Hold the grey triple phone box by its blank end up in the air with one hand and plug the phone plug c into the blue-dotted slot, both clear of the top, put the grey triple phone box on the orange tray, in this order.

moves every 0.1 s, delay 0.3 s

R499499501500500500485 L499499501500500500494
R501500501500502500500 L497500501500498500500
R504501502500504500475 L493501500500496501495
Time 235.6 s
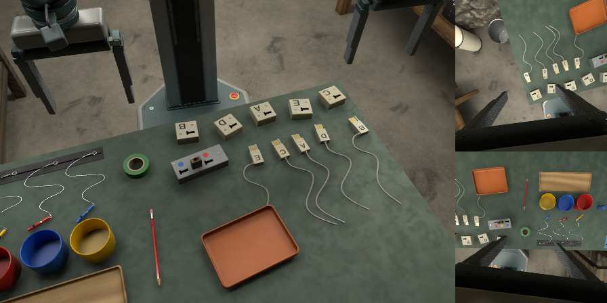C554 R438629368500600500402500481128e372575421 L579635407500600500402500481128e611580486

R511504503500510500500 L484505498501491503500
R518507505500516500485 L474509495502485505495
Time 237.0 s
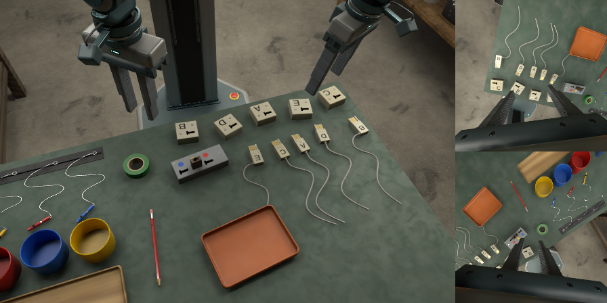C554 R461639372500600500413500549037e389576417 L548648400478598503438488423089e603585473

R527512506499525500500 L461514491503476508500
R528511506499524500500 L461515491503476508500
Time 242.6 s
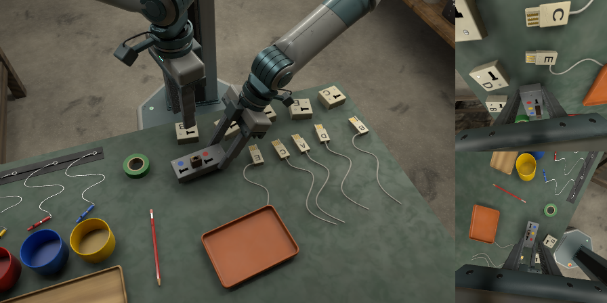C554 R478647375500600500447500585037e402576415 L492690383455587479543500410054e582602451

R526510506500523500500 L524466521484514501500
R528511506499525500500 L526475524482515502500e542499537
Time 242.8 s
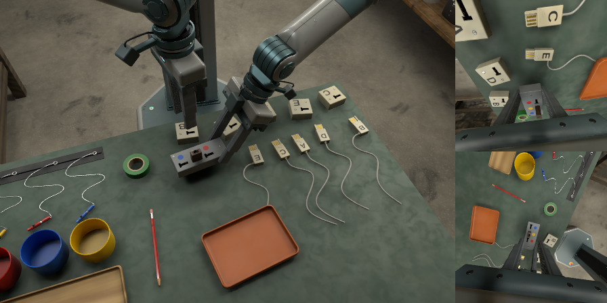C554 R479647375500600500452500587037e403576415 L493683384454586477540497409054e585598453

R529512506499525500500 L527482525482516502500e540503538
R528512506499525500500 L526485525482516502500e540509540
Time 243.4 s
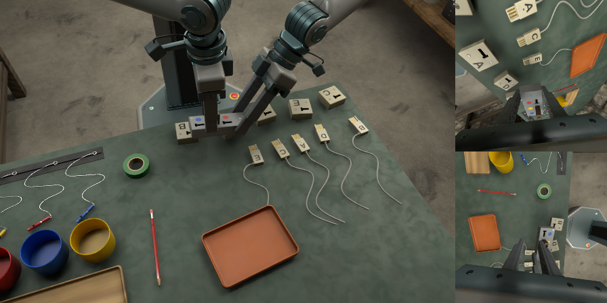C554 R492653378499600500490500599037e416578415 L506672394445576466517470406054e605597472

R527512506499525500500 L526486526482516502500
R526512506499525500500 L526486526482516502500
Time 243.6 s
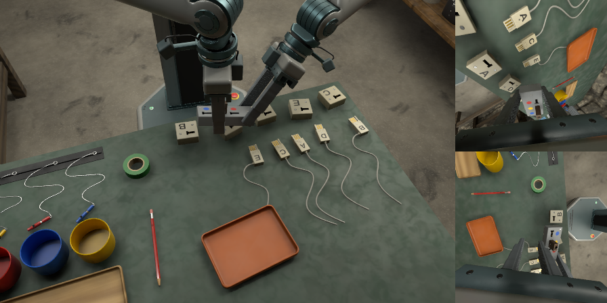C554 R497655378499600500504500600037e421579415 L511670398442573463509461408054e611599479

R527512506499525500500 L526486526482516502500
R527512506500525499500e532508506 L526485526481516502500
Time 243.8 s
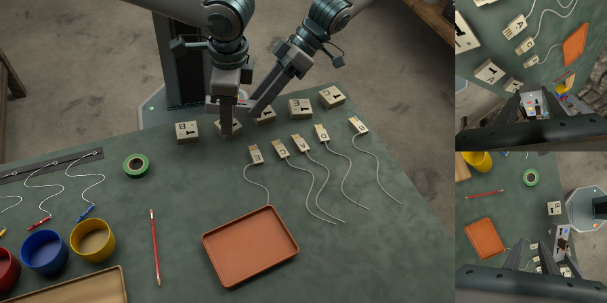C554 R502657379500600501518499598037e425580416 L515668403438568462501452412054e616603487

R527512506500525499500 L526485526481516501500
R527513506500524500500 L526485527481516501500
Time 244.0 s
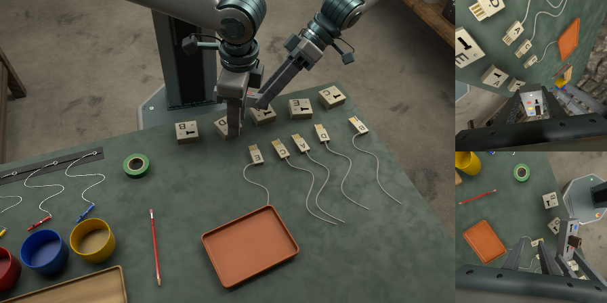C554 R506660380499600500532500595037e430581416 L520665407434564461494443418054e620606495

R528513506499524500500 L525485527482516501500
R527515506499524500500 L525486528482516502500
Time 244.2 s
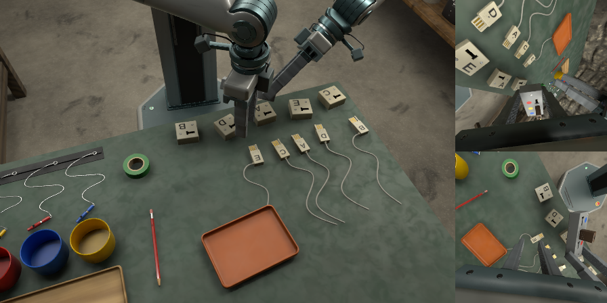C554 R511662381500600501545500589037e435582418 L524663411430559460488435425054e624610503

R527516506499525500500 L526486527481516502500
R527517506500525499500 L525486526482515502500
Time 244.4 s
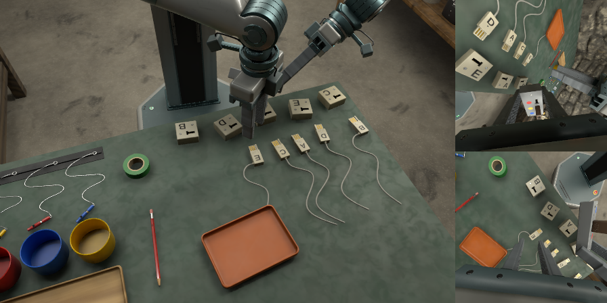C554 R516664382499600501556500583037e440583419 L528661415426555461482428433054e626614511

R527519506500525499500 L520488522485513501500
R527523506500525499500 L514491516489509501500
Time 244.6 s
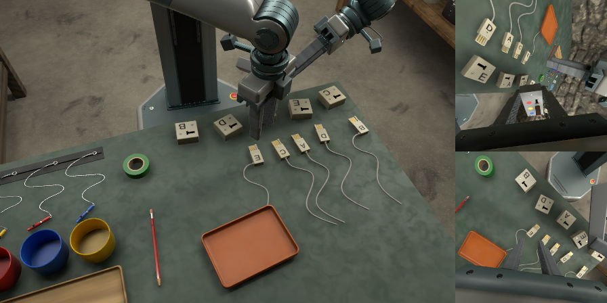C554 R520667382499600500567500574037e445585420 L533659419422550462477421443054e628616518

R526530506499524500500 L507494509
R524535505499522500500
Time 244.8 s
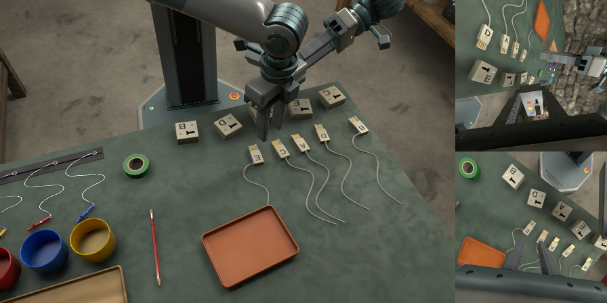C554 R525670383500600501577500564037e450588422 L537657423419546464474416452054e629618524

R517533504499516500500 L500498502499501500500
R509526503
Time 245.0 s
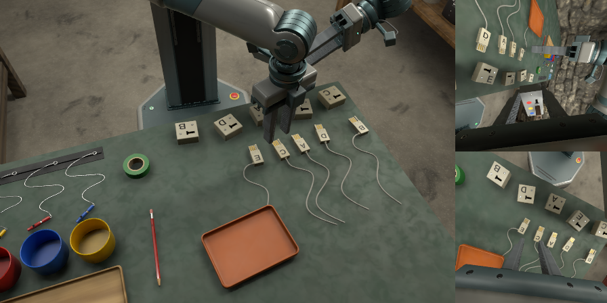C554 R529674384500600501585500552037e455592423 L539656425417544465473414457054e629618526

R503515502
hold
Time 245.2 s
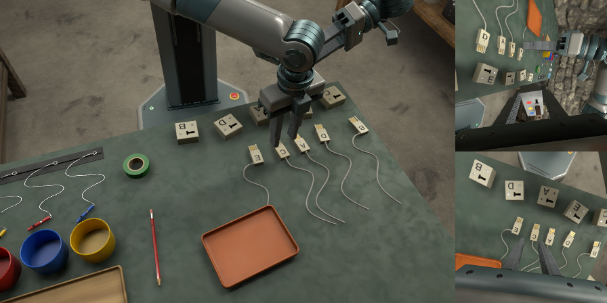C554 R533680385500600501591500542037e459597425 L539656425417543465472413458054e629618526

hold
hold
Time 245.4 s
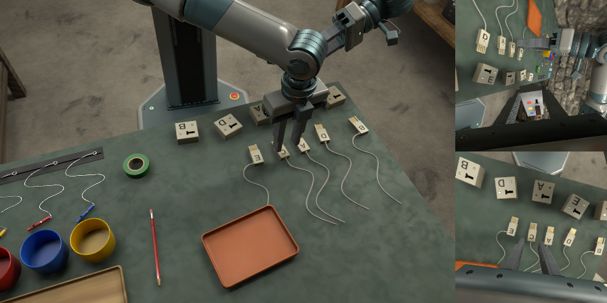C554 R534684385500600500592500540037e460599425 L539656425417543465472413458054e629618526

R499499501500501500500
hold
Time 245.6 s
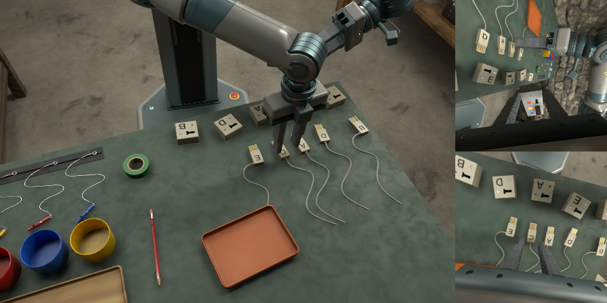C554 R534684385500600500592500540037e461599425 L539656425417543465472413458054e629618526

hold
hold
hold
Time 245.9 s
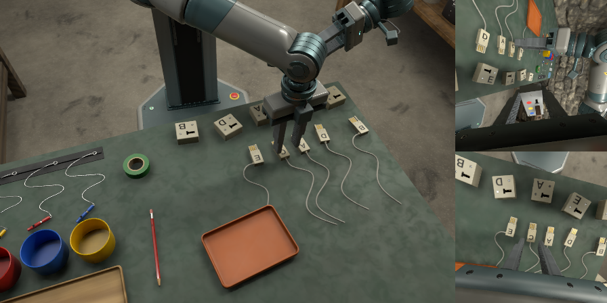C554 R534684385500600500592500539037e461599426 L539656425417543465472413458054e629618526

hold
R497499501 L498499501
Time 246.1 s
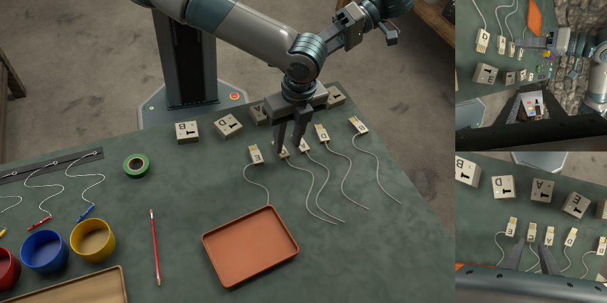C554 R534684385500600500592500539037e461599426 L539656425417543465472413458054e629618526

hold
R497498501
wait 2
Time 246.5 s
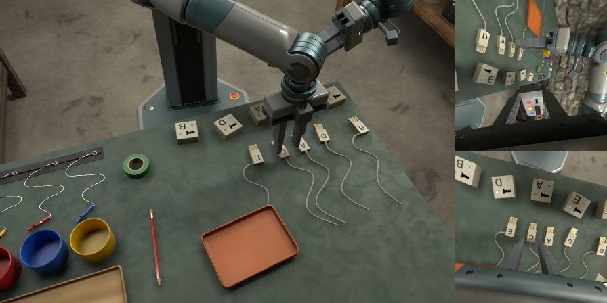C554 R534684385500600500592500539037e461599425 L539656425417543465472413458054e629618526

hold
R499506501
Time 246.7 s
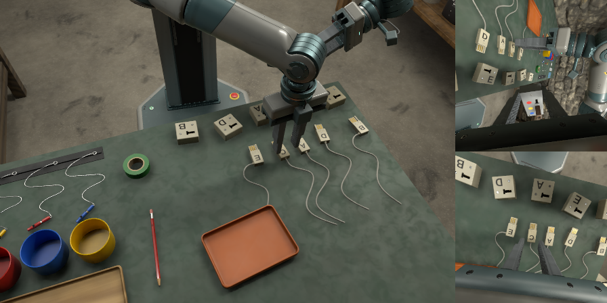C554 R534684385500600500592500539037e460599425 L539656425417543465472413458054e629618526

R499514501500499499500
R499524501
R498528501
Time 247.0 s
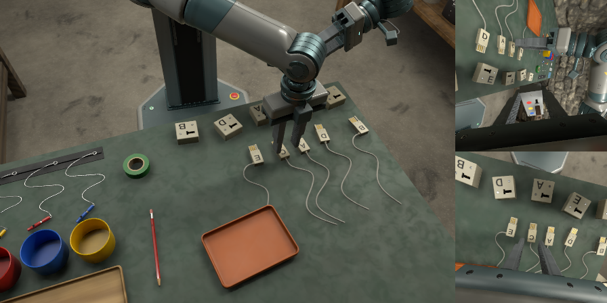C554 R534684385500600500592500539037e460599425 L539656425417543465472413458054e629618526

R498524501
R499516501
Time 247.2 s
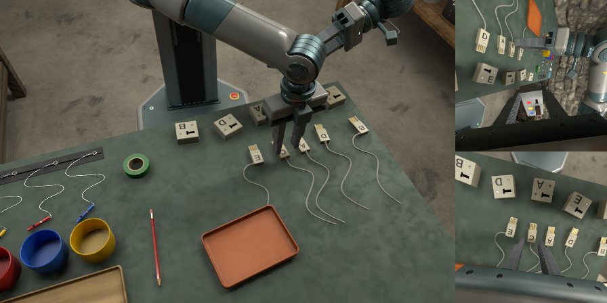C554 R534687385500600500592500539037e461602425 L539656425417543465472413458054e629618526

R499508501
hold
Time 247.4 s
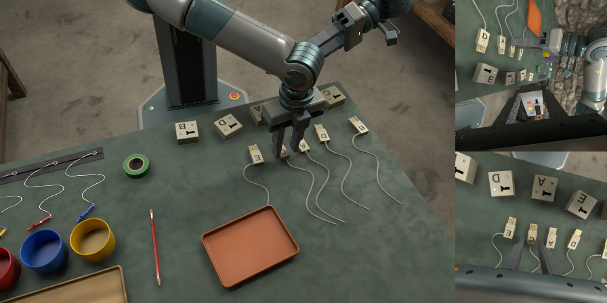C554 R534692385500600501592500540037e461605425 L539656425417543465472413458054e629618526

hold
hold
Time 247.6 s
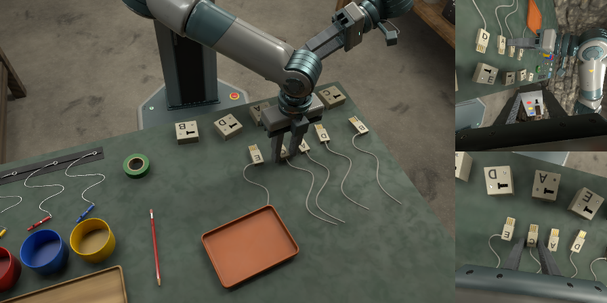C554 R534694385500600501592500540037e461606425 L539656425417543465472413458054e629618526

R498498502500500500463
hold
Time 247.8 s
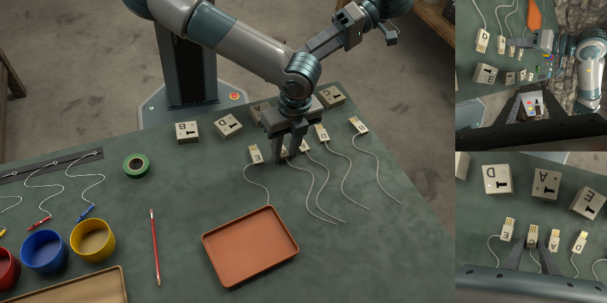C554 R534695385500600500592500540037e461606425 L539656425417543465472413458054e629618526

hold
R499499501
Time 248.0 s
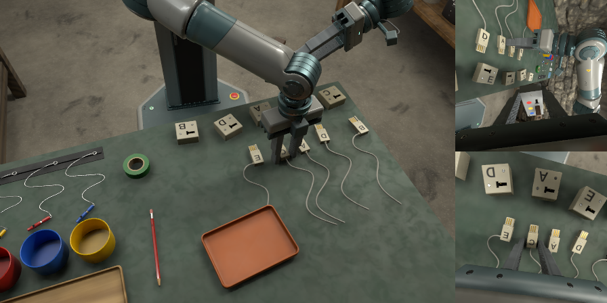C554 R534695385500600500592500540035e461606425 L539656425417543465472413458054e629618526

hold
R499499501
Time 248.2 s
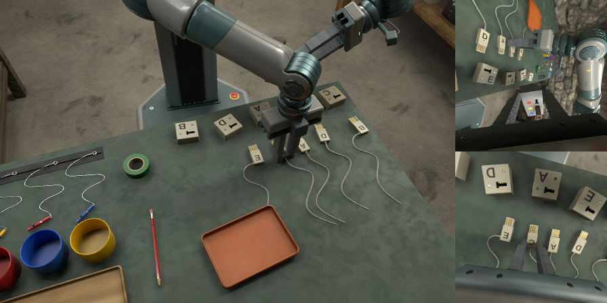C554 R534695385500600501592500540024e461606425 L539656425417543465472413458054e629618526

hold
hold
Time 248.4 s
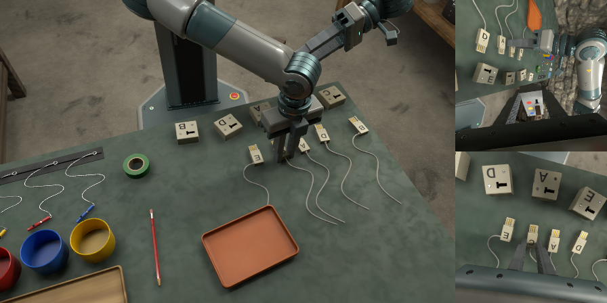C554 R534695385500600501592500540024e461606425 L539656425417543465472413458054e629618526

R498493501
R498486502
R497471504499498499500
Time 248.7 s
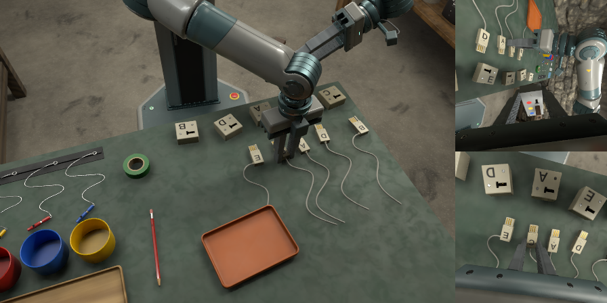C554 R534695385500600501592500540024e461606425 L539656425417543465472413458054e629618526

R495459507499494498500
R492453512500488496500
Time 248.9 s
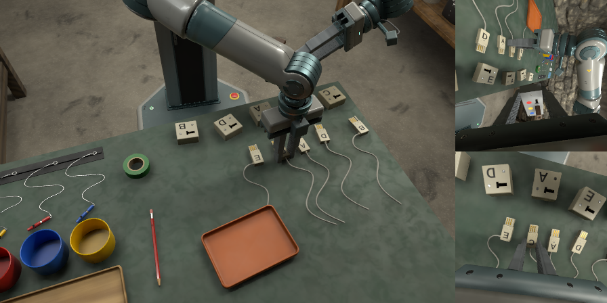C554 R534694385500600500592500540024e461605425 L539656425417543465472413458054e629618526

R488455517500482494500
R487463521500478493500e464467488
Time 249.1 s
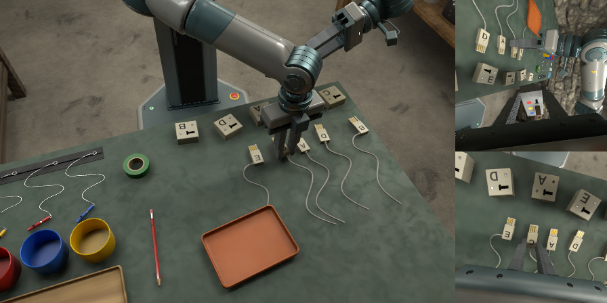C554 R534688385501600499591499541024e459601424 L539656425417543465472413458054e629618526

R486470523500476493500
R486476524500475493500
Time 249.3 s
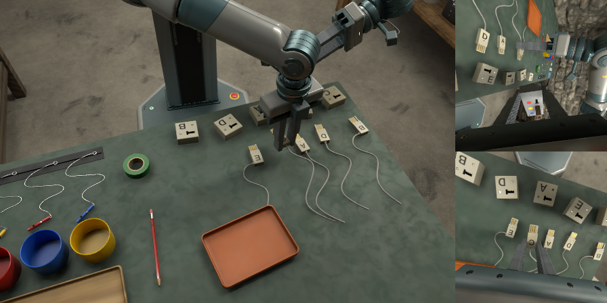C554 R532681388504600499587497549024e453594422 L539656425417543465472413458054e629618526

R486480524500475493500
R486481524500475492500
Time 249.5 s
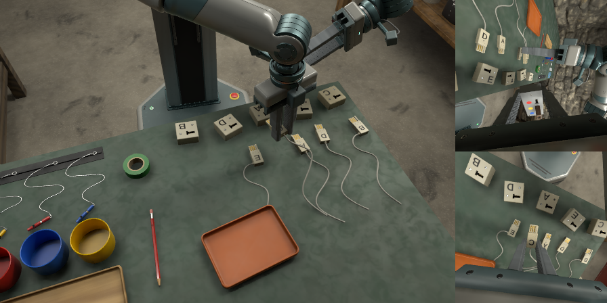C554 R530676391508600499580494560024e447588420 L539656425417543465472413458054e629618526

R486481524500475492500
R485481524500475492500
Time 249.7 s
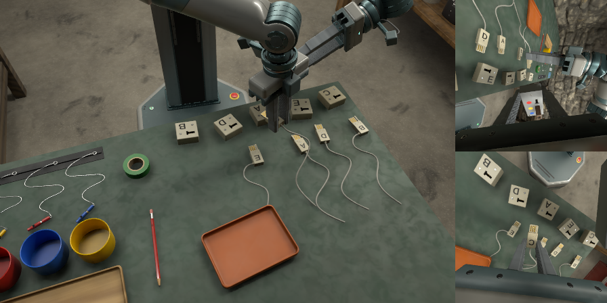C554 R528672395511599500570492571024e441585419 L539656425417543465472413458054e629618526

R485481524500475493500
R485481525500476493500
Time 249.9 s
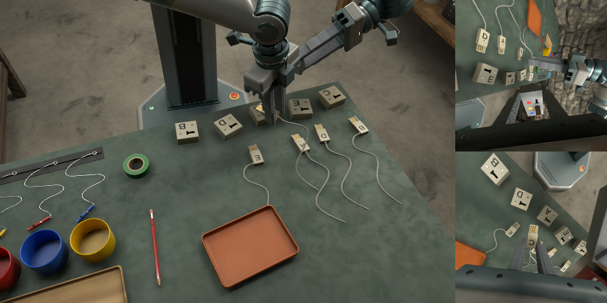C554 R526669398516599502559489580024e434583417 L539656425417543465472413458054e629618526

R486481525500476493500
R486482525500476493500
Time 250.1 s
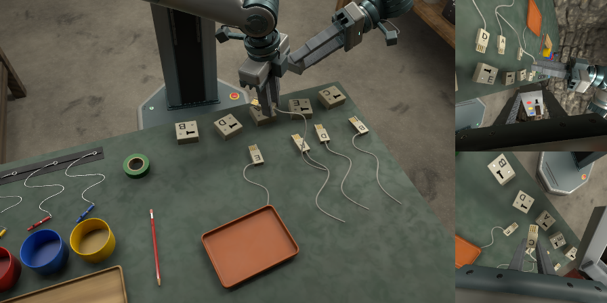C554 R524667402520598504547487587024e429582416 L539656425417543465472413458054e629618526

R485482524500475493500
R485482524500475493500
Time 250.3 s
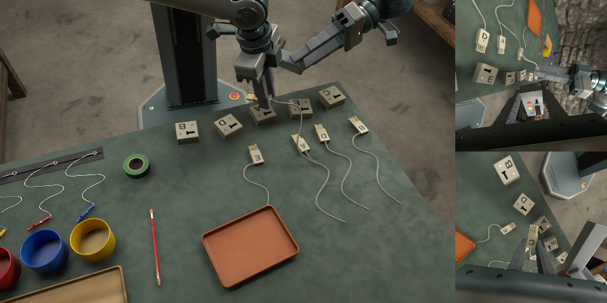C554 R522664406523597507534486593024e424582415 L539656425417543465472413458054e629618526

R485481525500475492500
R484481525500475492500
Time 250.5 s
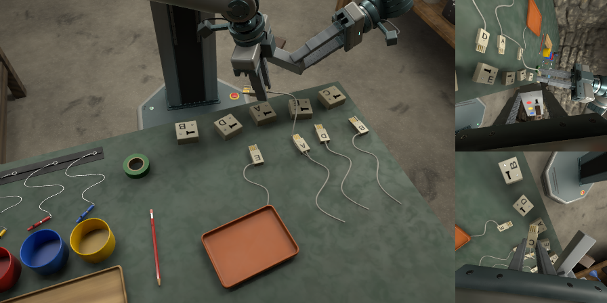C554 R520661410525596509521485597024e419582414 L539656425417543465472413458054e629618526

R484481525500475492500e478506497
R484481525500475493500e480505498
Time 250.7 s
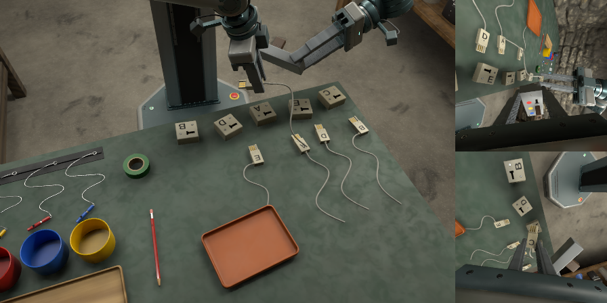C554 R517658413528595513506485599024e415583414 L539656425417543465472413458054e629618526

R485481525500475493500
R485481525500475493500
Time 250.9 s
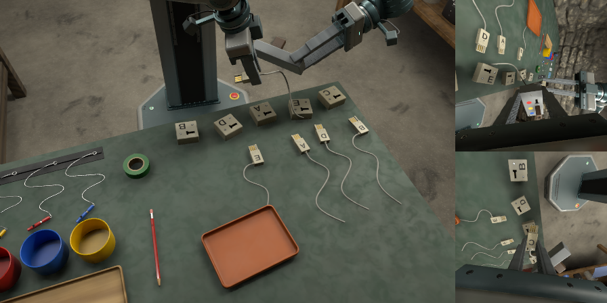C554 R515655417530594517491485599024e410583413 L539656425417543465472413458054e629618526

R484482525500476493500
R484482525500476493500
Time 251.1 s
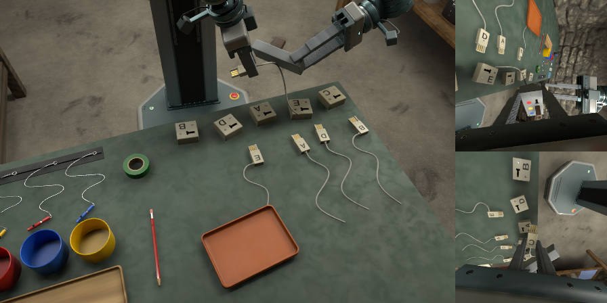C554 R513652421531593521477486596024e407584413 L539656425417543465472413458054e629618526

R483482525500475492500
R485481526500475492500
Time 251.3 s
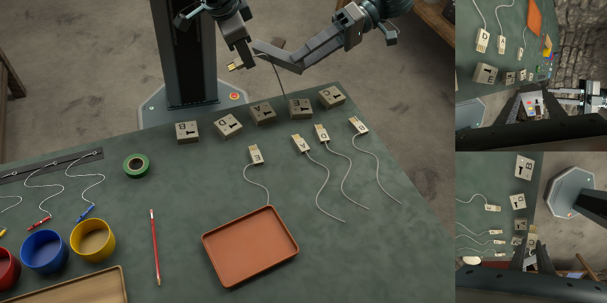C554 R511649425531592525464488592024e404585413 L539656425417543465472413458054e629618526

R486482527500475493500
R491482530499475493500
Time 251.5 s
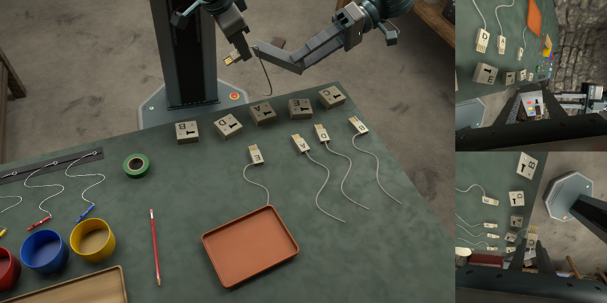C554 R508647429532590529451490587024e401586412 L539656425417543465472413458054e629618526

R497483533499476493500
R510486538500477493500e520502499
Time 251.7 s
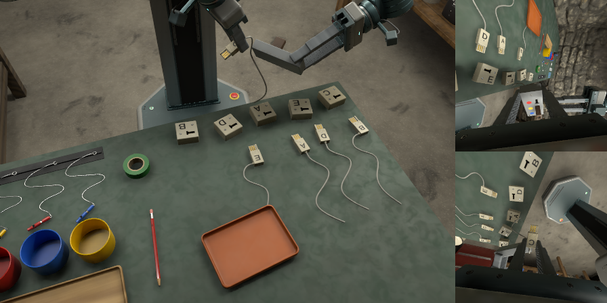C554 R506644433531589533439492579024e400588412 L539656425417543465472413458054e629618526

R525489543500480494500e535502499
R542495544500486496500e551500501
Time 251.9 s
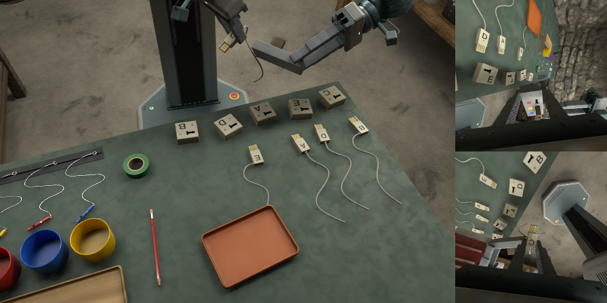C554 R505641438530588536428495570024e400589412 L539656425417543465472413458054e629618526

R553500541e560499504
R558506533e563500507
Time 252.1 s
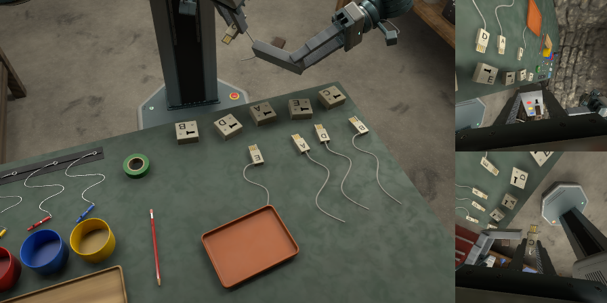C554 R508639444528587540420498560024e404589412 L539656425417543465472413458054e629618526

R556508523e557503508
R543507510e543504507
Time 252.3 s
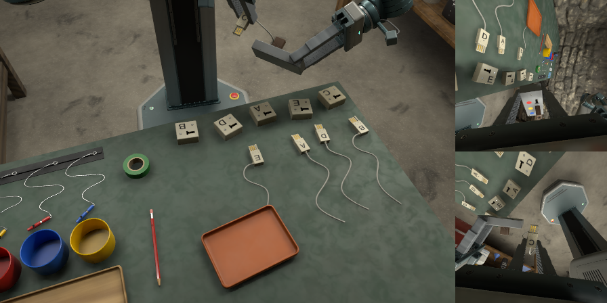C554 R516639451527587542417499555024e414588412 L539656425417543465472413458054e629618526

R526506500
R511503496
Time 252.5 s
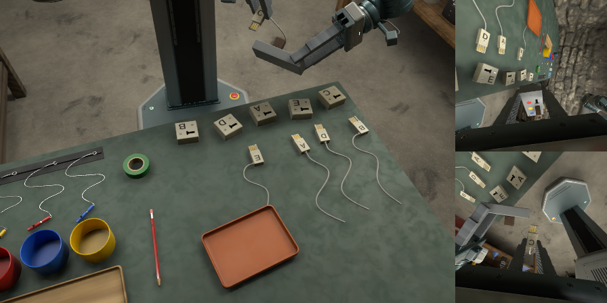C554 R526640456526587542416499555024e424588414 L539656425417543465472413458054e629618526

R503501496
R500500499
